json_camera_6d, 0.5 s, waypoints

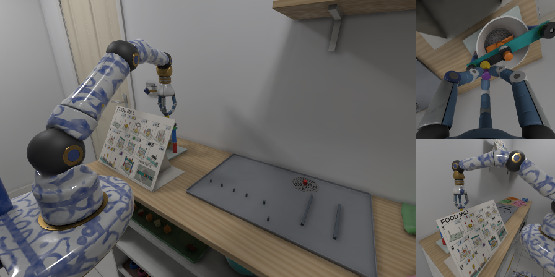R -214 -133 1038, -4 91 40, 7 -40 91, 13, tips 0 -13 146, 13 8 146, -13 7 146. Base. Camera 504, 0 -92 -38
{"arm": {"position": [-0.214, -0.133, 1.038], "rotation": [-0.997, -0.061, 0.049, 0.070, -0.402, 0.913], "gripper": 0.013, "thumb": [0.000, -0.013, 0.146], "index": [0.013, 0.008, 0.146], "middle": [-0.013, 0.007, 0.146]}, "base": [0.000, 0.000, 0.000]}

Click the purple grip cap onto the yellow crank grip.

{"arm": {"position": [-0.214, -0.126, 1.043], "rotation": [-0.997, -0.061, 0.049, 0.070, -0.402, 0.913], "gripper": 0.000, "thumb": [0.000, -0.011, 0.145], "index": [0.010, 0.006, 0.146], "middle": [-0.011, 0.006, 0.145]}, "base": [0.000, 0.000, 0.000]}
